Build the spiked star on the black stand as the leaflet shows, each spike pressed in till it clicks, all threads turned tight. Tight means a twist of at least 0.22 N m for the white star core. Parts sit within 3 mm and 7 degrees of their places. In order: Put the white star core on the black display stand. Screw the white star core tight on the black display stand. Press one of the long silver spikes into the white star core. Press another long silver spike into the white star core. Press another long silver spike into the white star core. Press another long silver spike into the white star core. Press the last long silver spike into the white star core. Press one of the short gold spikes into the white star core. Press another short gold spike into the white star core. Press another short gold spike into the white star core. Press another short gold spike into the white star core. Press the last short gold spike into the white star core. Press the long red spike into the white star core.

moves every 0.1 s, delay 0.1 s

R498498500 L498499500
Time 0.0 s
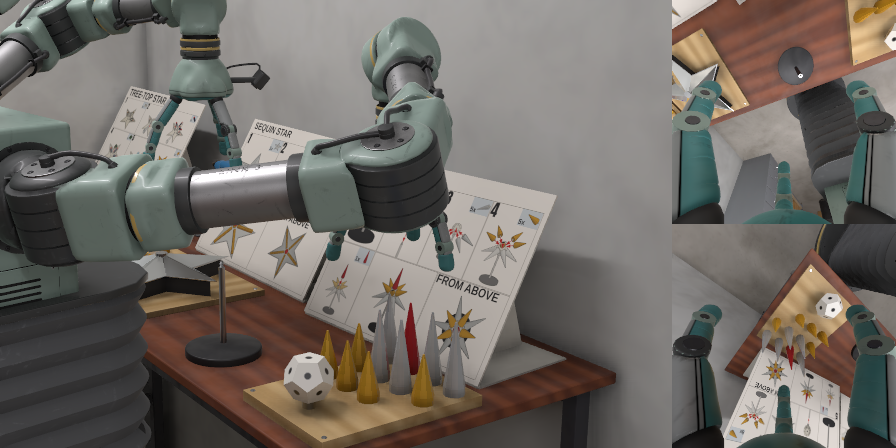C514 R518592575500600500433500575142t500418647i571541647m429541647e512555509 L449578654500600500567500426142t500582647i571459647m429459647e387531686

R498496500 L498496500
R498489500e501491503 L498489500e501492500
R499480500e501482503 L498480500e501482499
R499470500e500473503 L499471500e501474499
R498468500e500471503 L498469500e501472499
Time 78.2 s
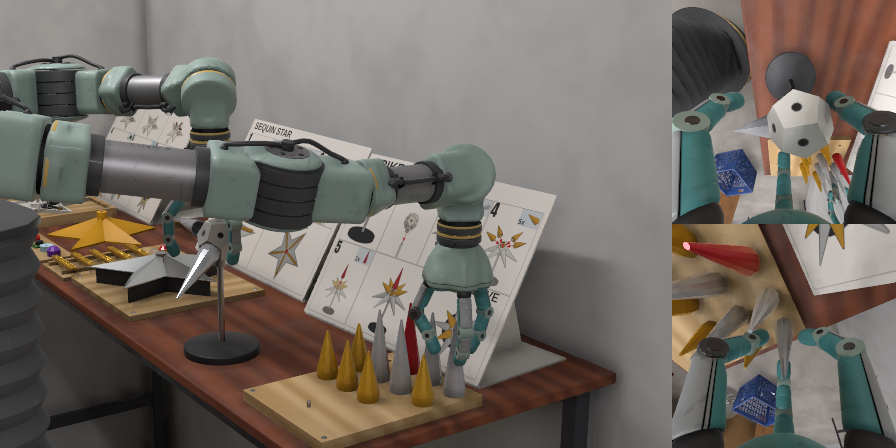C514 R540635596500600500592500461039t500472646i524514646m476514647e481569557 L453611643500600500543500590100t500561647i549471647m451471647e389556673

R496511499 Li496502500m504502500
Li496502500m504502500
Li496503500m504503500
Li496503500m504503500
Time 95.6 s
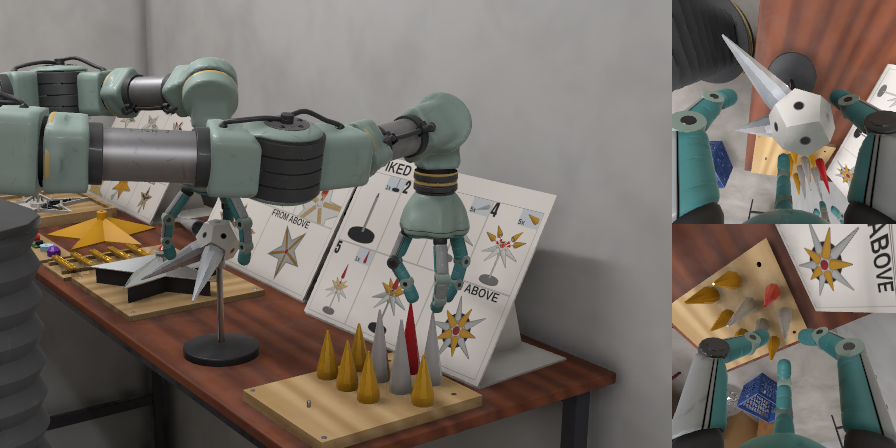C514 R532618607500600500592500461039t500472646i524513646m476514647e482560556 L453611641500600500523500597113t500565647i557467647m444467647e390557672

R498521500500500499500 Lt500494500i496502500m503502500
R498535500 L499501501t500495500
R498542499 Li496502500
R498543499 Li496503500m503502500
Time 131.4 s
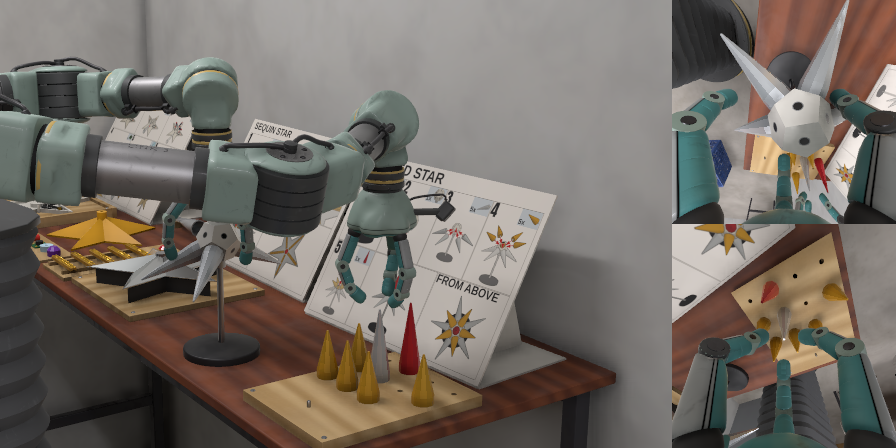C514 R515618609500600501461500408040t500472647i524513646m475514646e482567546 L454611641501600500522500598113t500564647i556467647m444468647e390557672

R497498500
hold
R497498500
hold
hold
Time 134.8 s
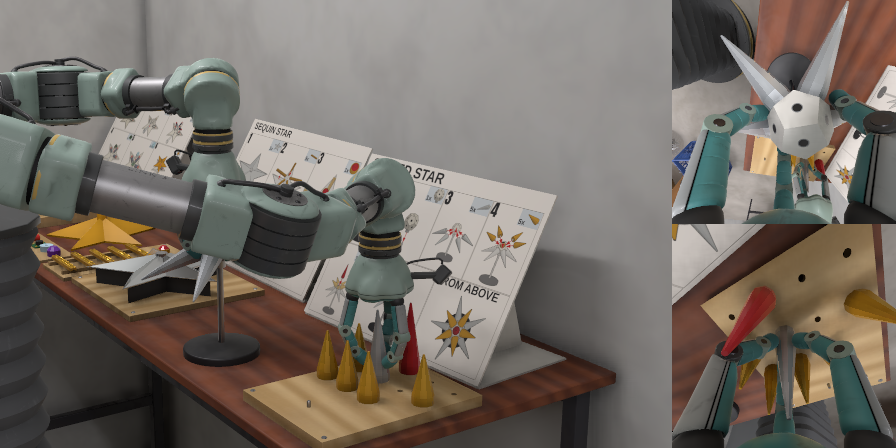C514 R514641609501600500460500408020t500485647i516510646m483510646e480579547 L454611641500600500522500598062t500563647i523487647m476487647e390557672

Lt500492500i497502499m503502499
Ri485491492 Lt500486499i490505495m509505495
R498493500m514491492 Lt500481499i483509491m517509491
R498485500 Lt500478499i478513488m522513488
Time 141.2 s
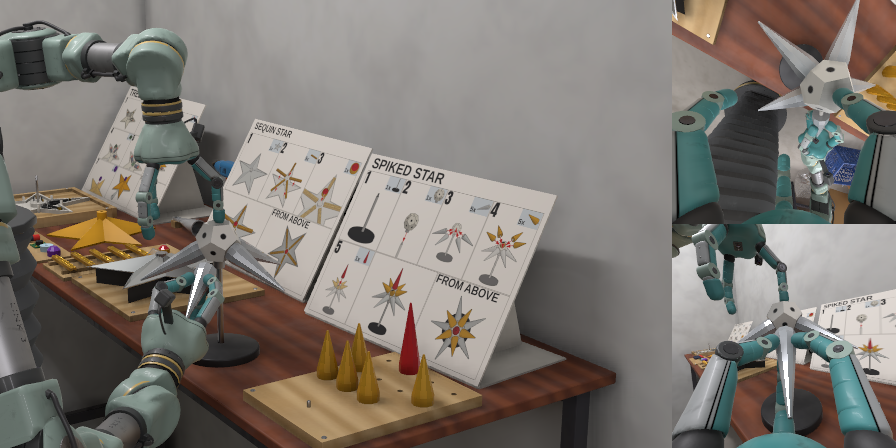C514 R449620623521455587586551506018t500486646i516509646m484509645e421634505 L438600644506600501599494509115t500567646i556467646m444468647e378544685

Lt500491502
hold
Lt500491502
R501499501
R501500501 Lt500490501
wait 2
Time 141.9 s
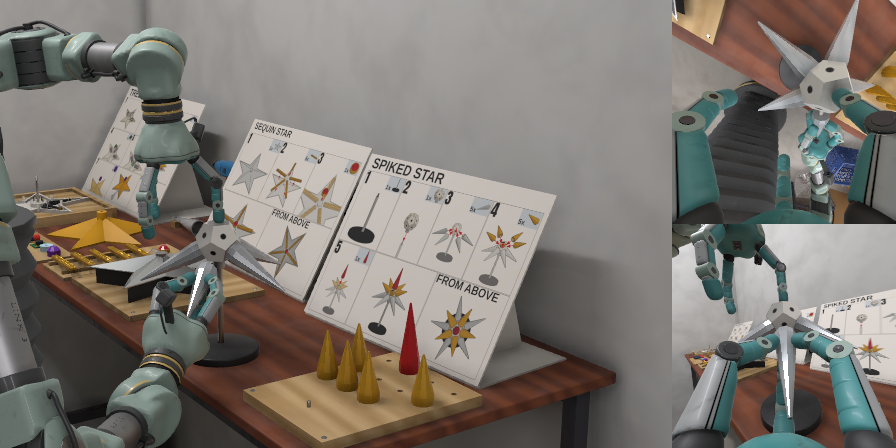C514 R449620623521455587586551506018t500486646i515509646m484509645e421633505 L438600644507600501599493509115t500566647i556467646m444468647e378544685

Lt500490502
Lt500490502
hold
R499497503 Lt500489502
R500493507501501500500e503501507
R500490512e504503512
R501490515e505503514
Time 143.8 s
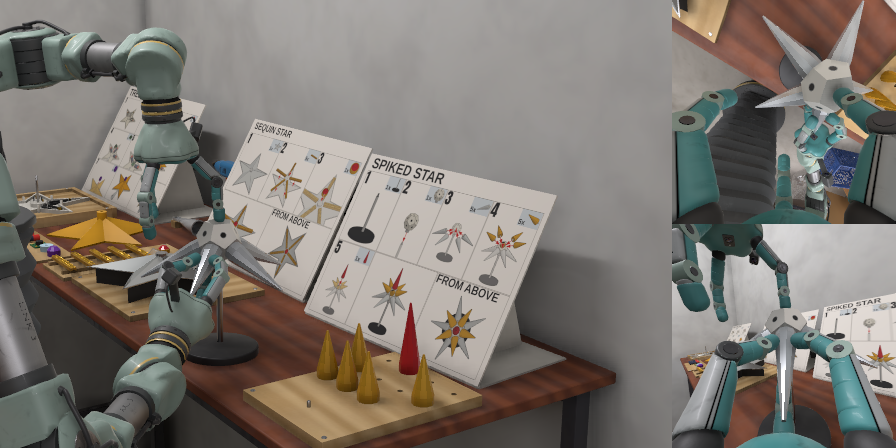C514 R450616632522455587586551505017t500486646i515508645m484509645e423636513 L438600644507600502599493512116t500568646i556467646m444468647e378544685

hold
R502495506 Lt500483502
R501497502 L496512496t500482502
R501499498 L496512498
R500500495 L496512499t500482501
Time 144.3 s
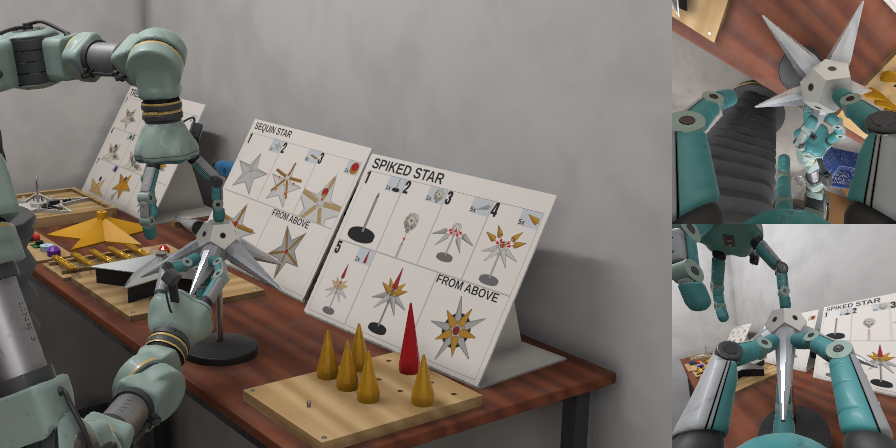C514 R450616632522455587585552505017t500486646i515508645m484509645e423636513 L438600644507600502599493512114t500566647i556467646m444468647e378544684

R501500494 L496512500t500484501
hold
R501500495
L495512499499501508500t500486501
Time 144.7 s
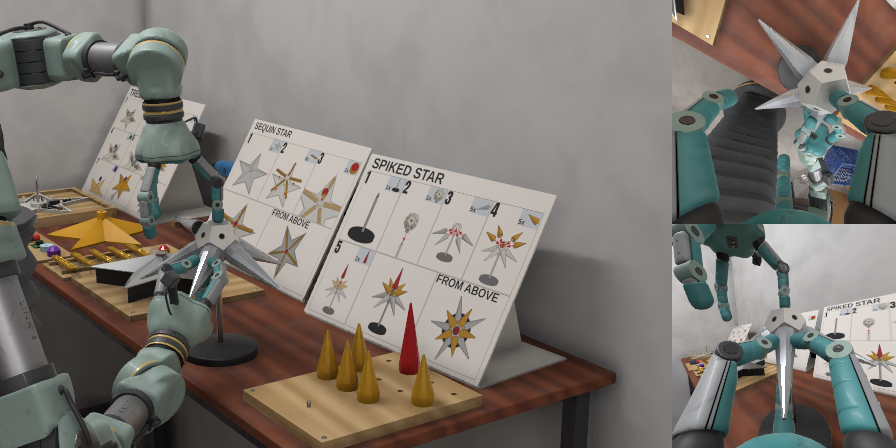C514 R450616632521455586586551506017t500486646i515508645m484509645e423635512 L438600644507600501599493509113t500563647i556467646m444468647e378544684

hold
Lt500487501
Rt500526484i470483477m530483478
Rt500512494i485492492m515492492
Rt500499500i500500501m500500501
Rt500498500i501501500m499501500 Lt500488501
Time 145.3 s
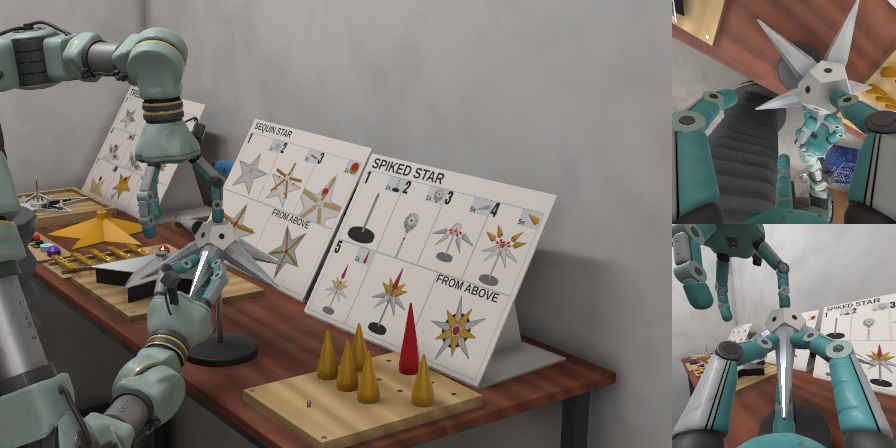C514 R450616631521455586586551506018t500485646i515508646m484509646e423635512 L438600644507600501599493509113t500564647i556467646m444468647e378544685

Rt500498499i502501499m498501499
Rt500497499i504502499m498501498
Rt500489500i508505501m493504500 Lt500489502
Rm492505500
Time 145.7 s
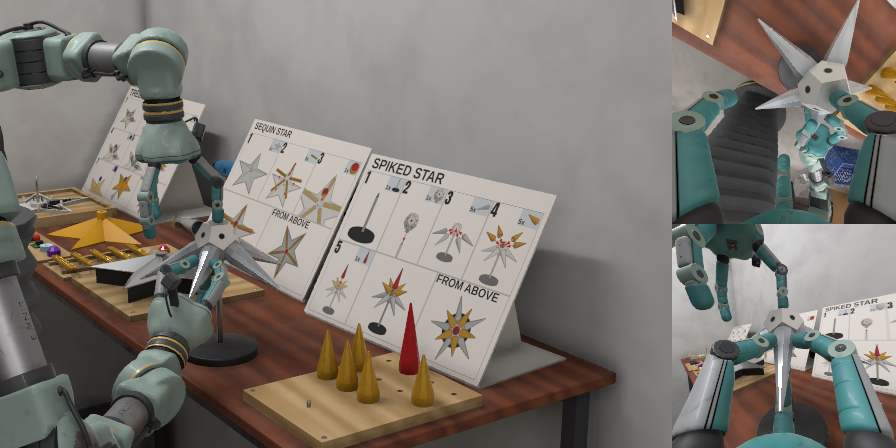C514 R450616630522454586586551506024t500482646i517509645m480511646e423635511 L438600644507600501599493509113t500563646i556467646m444468647e378544685

Rt500494500m496503501
Rm501500500 Lt500489502
Ri501501500m502499501
R497504491 Lt500490501
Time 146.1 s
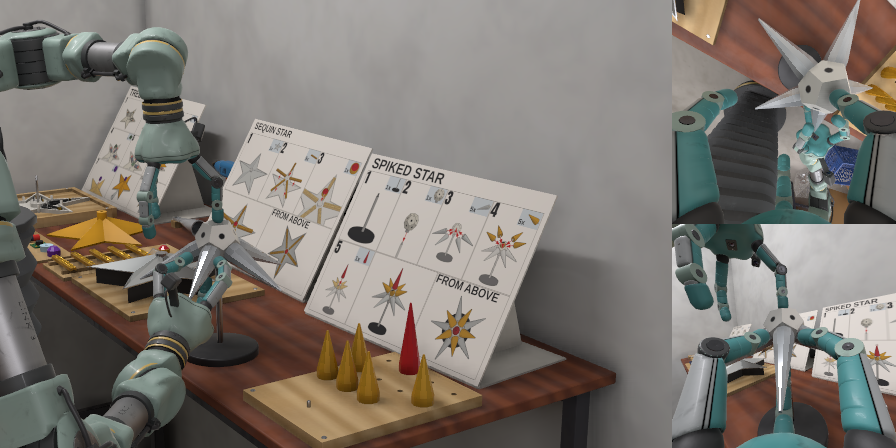C514 R450616630522454586586551506040t500472646i524513647m475514646e423635511 L438600644507600501599493509113t500564647i556467646m444468647e378544685

R494510480
R490518465
R488522456
R499517454493501502500
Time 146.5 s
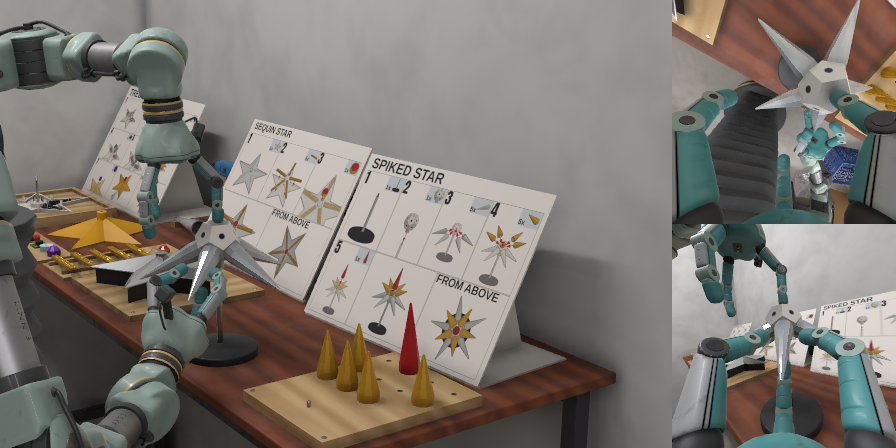C514 R449620623522455586586551506039t500473646i524514647m476514647e422633506 L438600644507600501599493509113t500564647i556467646m444468647e378544685

R515505459484501503500
R532491468475501505500 Lt500491501
R541482477470500506500 Lt500491502
R544477483468500506500
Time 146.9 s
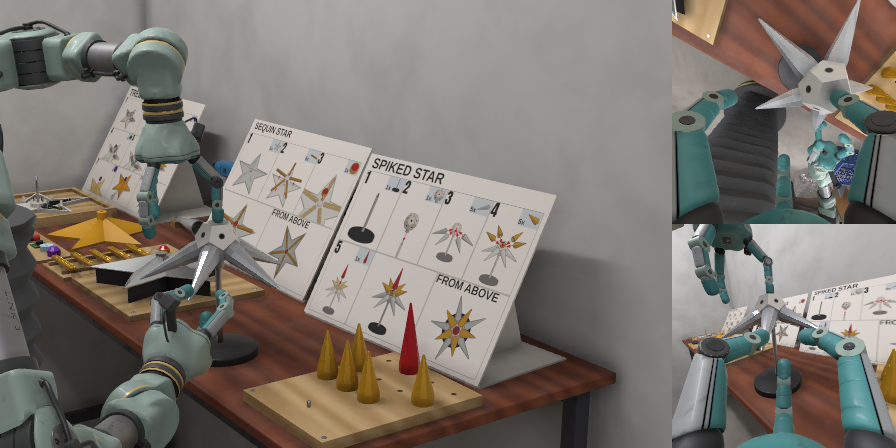C514 R454622610524472593584555495039t500473646i524514646m476514647e423625491 L438600644506600501599493509113t500564646i556467646m444468647e378544685

R545475486468500506500
R545475486467500506500e530474491 Lt500492502
R547476486465500507500e549461496
R549477488464500508500
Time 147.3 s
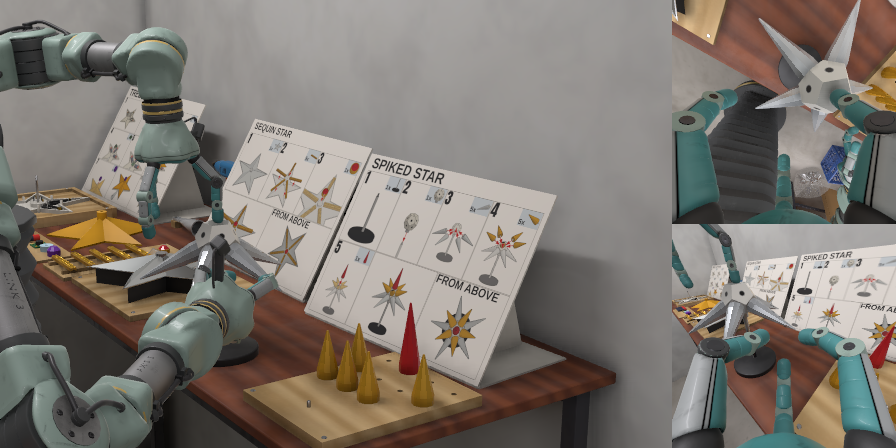C514 R469616606524509597580554475039t500472646i524514647m476514647e430615483 L438600644507600501599493509114t500565647i556467646m444468647e378544685

R546480492466500507500
R540484496468500507500e565442517
R533489500470500506500e555454526
R528492504472500506500 Lt500493501
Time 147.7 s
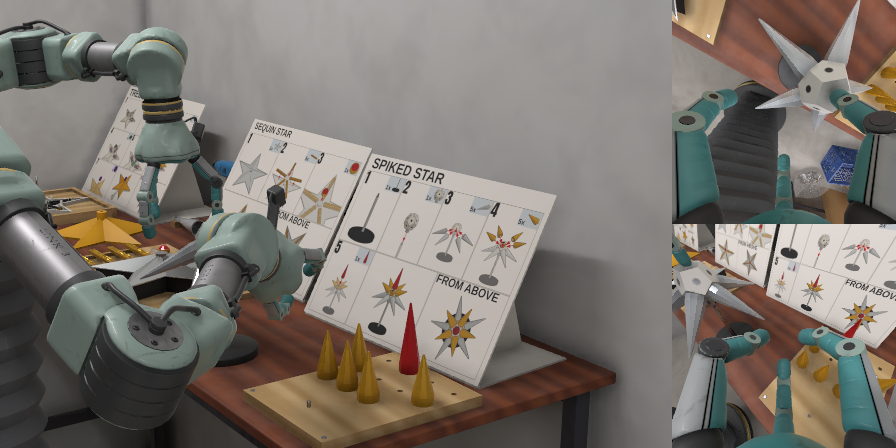C514 R484611603521547586577546456039t500473646i524514647m476514647e452596485 L438600644507600501599493509113t500564647i556467646m444468647e377544685

R525495508473500506500
R524498512473499506500
R522501516472499506500 Lt500494501
R521503520470498507500
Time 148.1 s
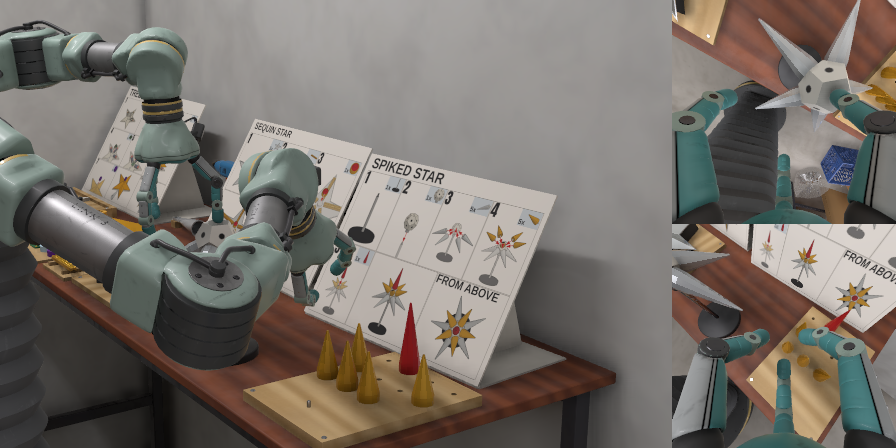C514 R493611605517572567574535443039t500473646i524514647m476514647e467587498 L438600644507600501599493509113t500564647i556467646m444468647e377544685

R522504524467498507500
R523505527465498508500
R524506529463498508500
R523507528464498509500
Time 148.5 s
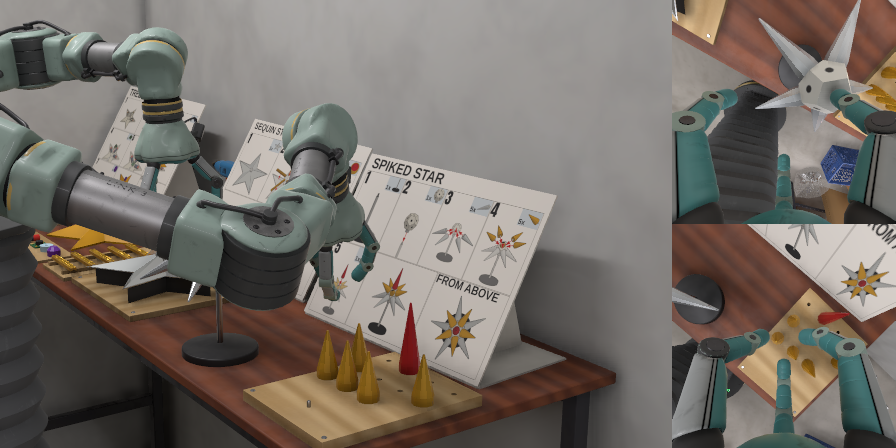C514 R501614612509593536574518435039t500472646i524514647m476514647e478580522 L438600644506600501599493509114t500565647i556467646m444468647e377544685

R520508524470498507500 Lt500495501
R515509517477499505500
R509507509 Lt500495502
hold
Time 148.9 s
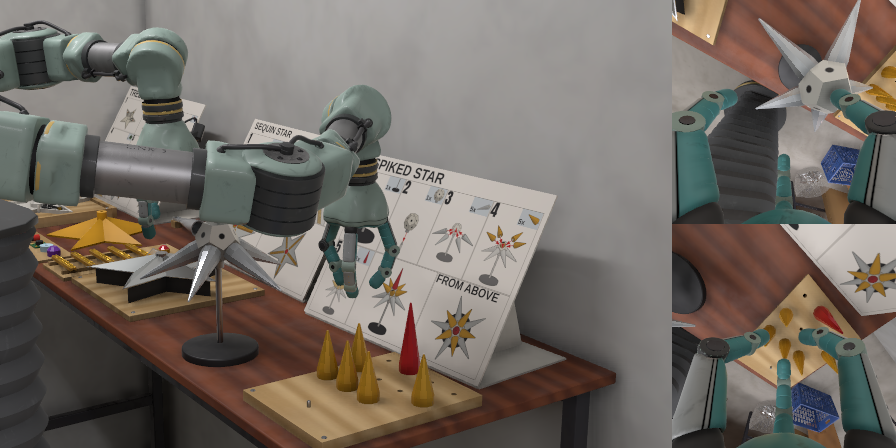C514 R507617619500600503575502433039t500472646i524514647m476514647e482568550 L438600644506600501599494509114t500565646i556467646m444468647e377544685

hold
hold
R500499500500500500500
hold
hold
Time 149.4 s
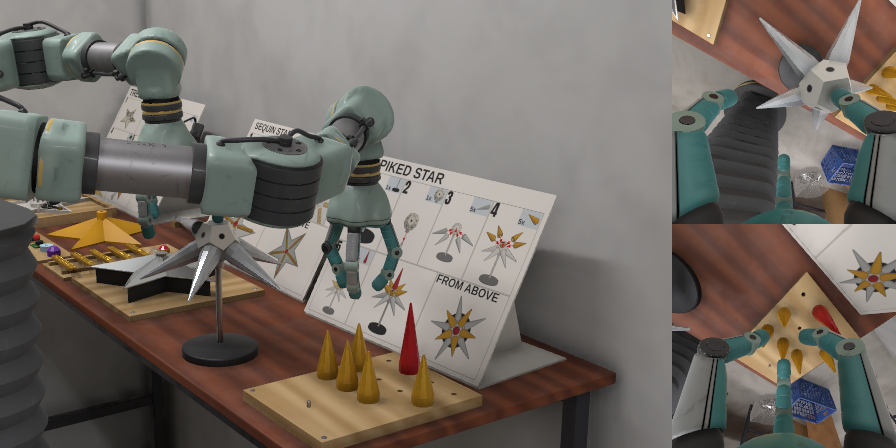C514 R507618620500600501574500433039t500472646i524514647m476514647e481567554 L438600644506600501599494509114t500566647i556467646m444468647e377544685

R499501500
R499512500
R499525500
R500540500499500500500
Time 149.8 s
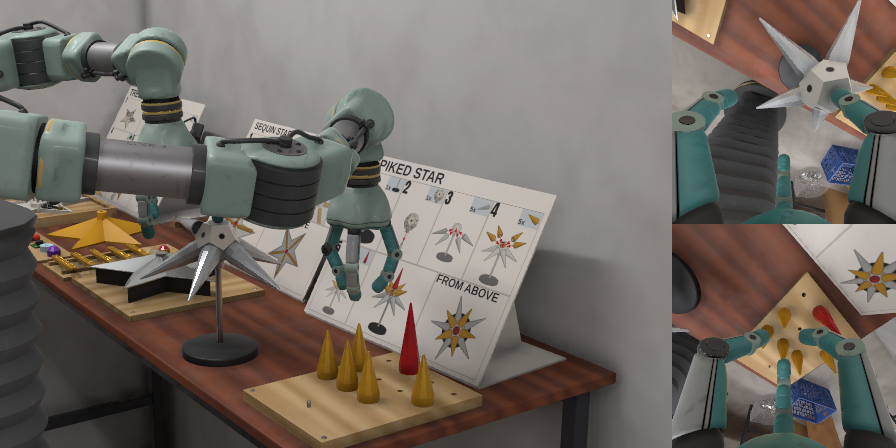C514 R507620620500600501574500433039t500472646i524514647m476514647e481567554 L438600644506600501599493509114t500566647i556467646m444468647e377544685

R500547500 Lt500494501
R500549500
R499546500
R499536500
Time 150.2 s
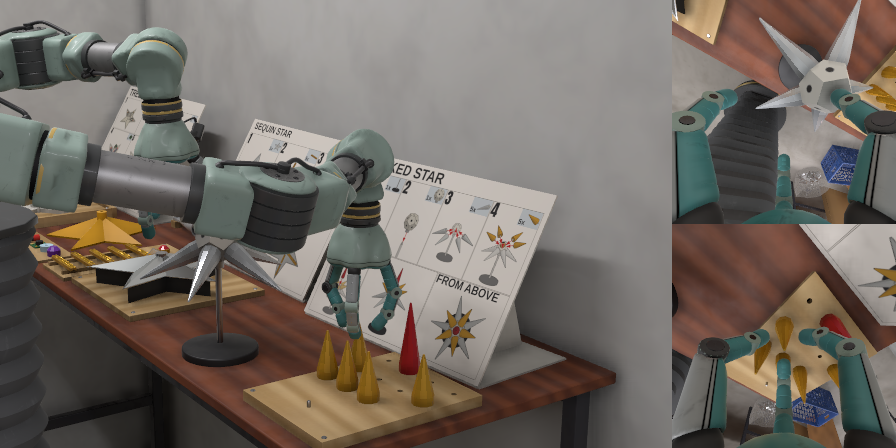C514 R507635620500600500574500433039t500472646i524514647m476514647e480575555 L438600644506600501599493509114t500565647i556467646m444468647e377544685

R499525500
R500513500
hold
hold
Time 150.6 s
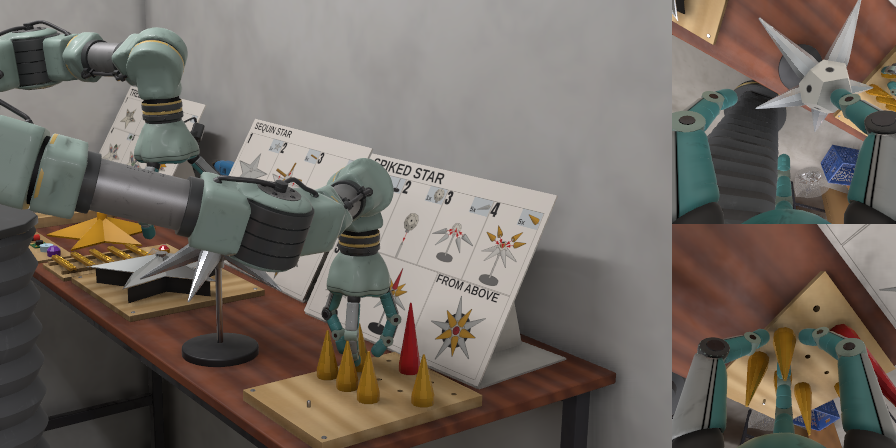C514 R507644620500600500574500433039t500472646i524514647m476514647e478580556 L438600644506600501599494509114t500565647i556467646m444468647e377544685

hold
Rt500503500i497498500m504498499
Rt500504500i496498500m505497499
Rt500504500i496498500m505497500
Rt500504500i496498500m504498500
Rt500504500i496498500m504498500
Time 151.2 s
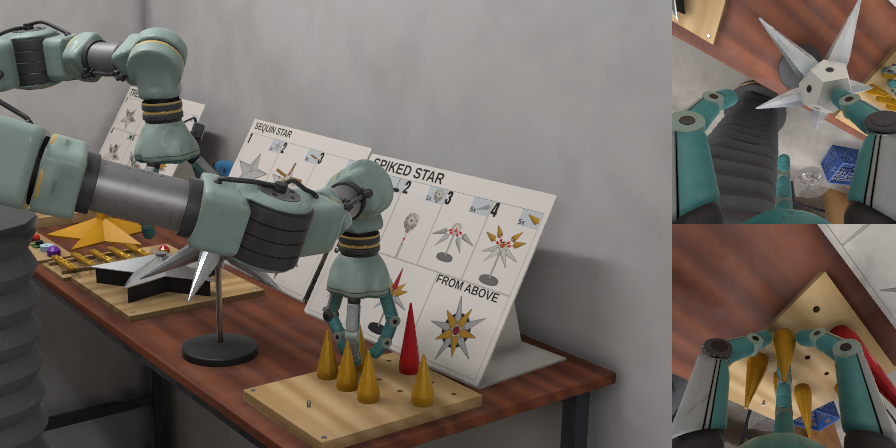C514 R507644620500600500574500433031t500476646i521512647m480511646e478580556 L438600644506600501599494509114t500565646i556467646m444468647e377544685

Rt500504500i496498500m504498500
Rt500504500i496497500m504498500
Rt500499500i496497500m500500501
Rt500509496i487492493m513492493
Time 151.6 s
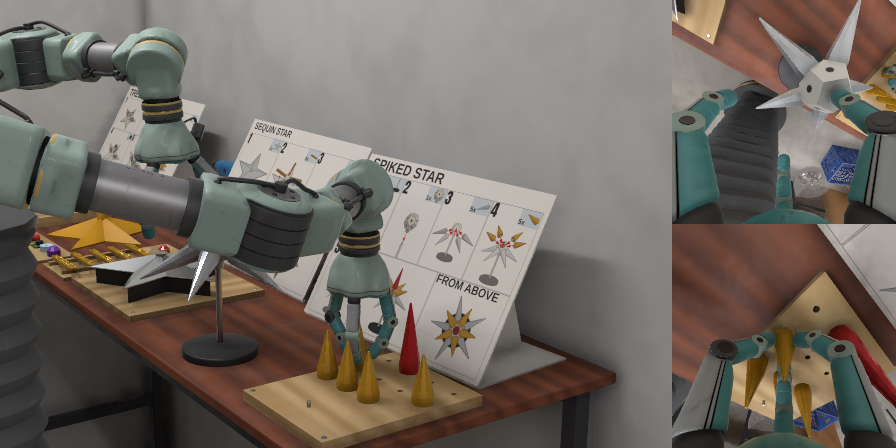C514 R507644620500600500574500433023t500480647i517510647m483510647e478580556 L438600644506600501599494509114t500565646i556467646m444468647e377544685

R499500500t500520489i475486482m526485482
Rt500522488i474485481m528484480
Rt500520490i478488485m524486483
R499499500t500519490
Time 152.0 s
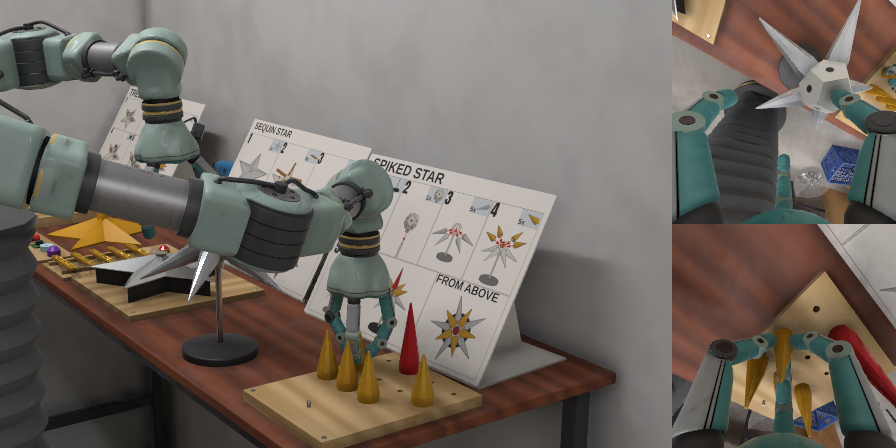C514 R507644620500600500574500433019t500482645i514508645m485508646e478580556 L438600644506600501599494509114t500565646i556467646m444468647e377544685

R499494500 Lt500495502
R499486500
R500468500
R500451500
R500435500e508465500
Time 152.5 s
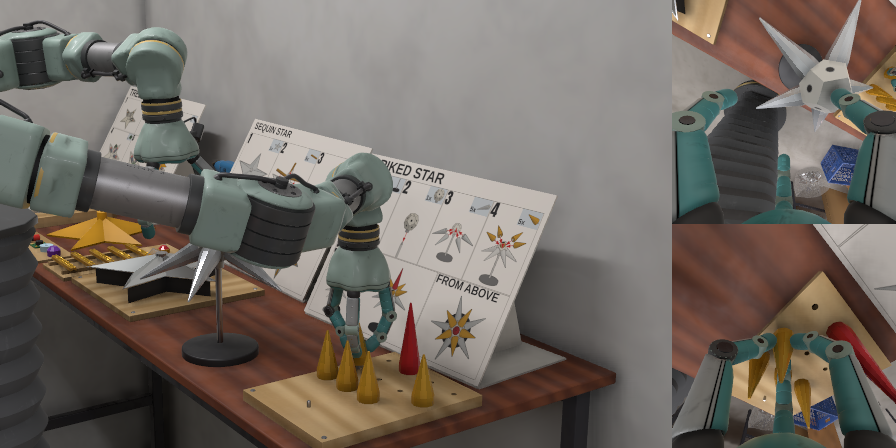C514 R507640620500600500575500433019t500482645i514508645m485508646e479578555 L438600644506600501599493509114t500565647i556467646m444468647e377544685

R499428500501500501500e508461501
R492428499505500503500e507466492
R483433498511499505500t500522488i475486482m527484480e506475479 Lt500494501
R470447496521497508500t500524486i472484479m530482477e504498461
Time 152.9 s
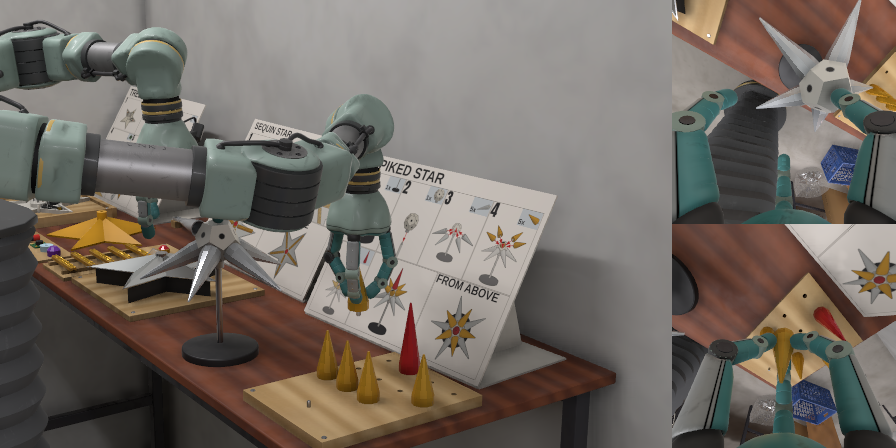C514 R507618620500600502575501433019t500482645i514508645m485508646e482566554 L438600644506600501599494509114t500566647i556467646m444468647e377544685

R460460495529495510500t500527484i469483476m532480473e500519449
R453472494534494511500
R451477494536494511500t500526484
R450482494537495511500
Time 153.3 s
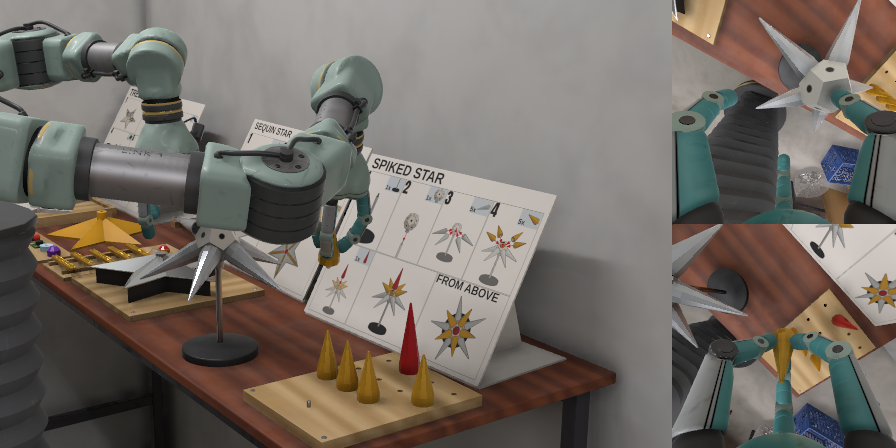C514 R495602619489595529576526441018t500482645i514508645m485509646e482569538 L438600644507600501599493509114t500565647i556467646m444468647e377544685

R450487495537495511500
R450491495538495510500e469558452
R450493497537496510500
R453499506533497509500
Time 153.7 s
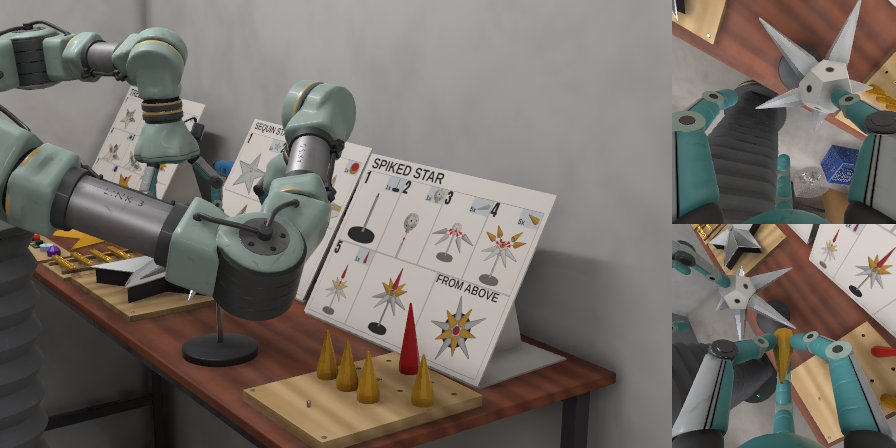C514 R478597618476574563574556463018t500482645i514509645m485509646e476585520 L438600644506600501599494510114t500565647i556467646m444468647e377544685

R458505517527498507500
R469511525517499505500
R480512525
R490509518503500501500
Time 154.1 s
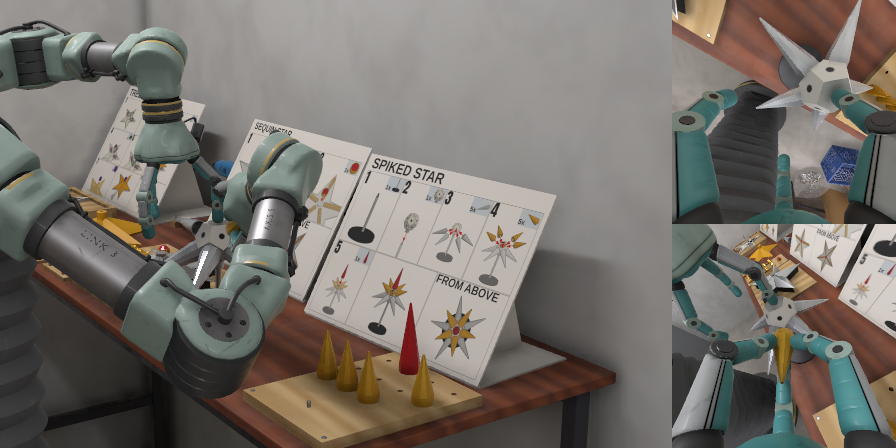C514 R464597622469547583570570486018t500482645i514509645m485509646e465603515 L438600644506600501599494510114t500565647i556467646m444468647e377544685

hold
hold
hold
hold
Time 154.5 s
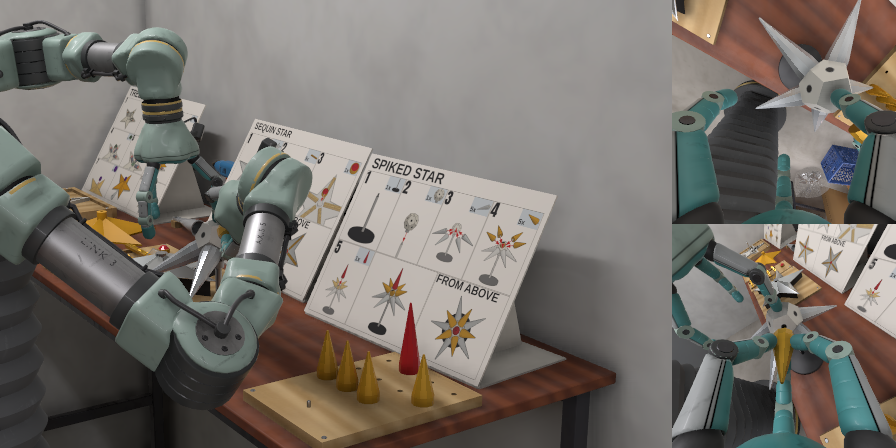C514 R461599627468545584569571488018t500482645i514509645m485509646e464606518 L438600644506600501599494509114t500565647i556467646m444468647e377544685

R498501505499498500500
R497504511499497501500
R496506515
R495507516
